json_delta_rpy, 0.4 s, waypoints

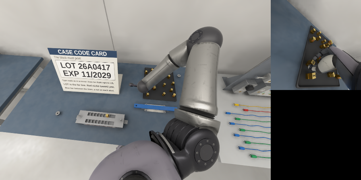R 410 -258 37, 0 0 -100, 56 -83 0, 11, tips 13 23 105, 13 56 105, 5 37 62, -8 34 55. Base. Head -25 59. Camera 112 -30 645, 46 -21 -86, -42 -91 0

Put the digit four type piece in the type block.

{"arm": {"position": {"x": -0.3, "y": -0.1, "z": -4.5}, "rotation": {"roll": 0.2, "pitch": 0.4, "yaw": 0.5}, "grip": 0.00, "thumb": {"thumb_x": 0.1, "thumb_y": 9.9, "thumb_z": -0.4}, "index": {"index_x": 1.1, "index_y": -8.0, "index_z": 0.1}, "middle": {"middle_x": -0.1, "middle_y": -0.4, "middle_z": -0.8}, "ring": {"ring_x": 0.0, "ring_y": 0.0, "ring_z": -0.2}}, "base": {"forward": -0.3, "left": 0.1, "turn_left": 0.0}}
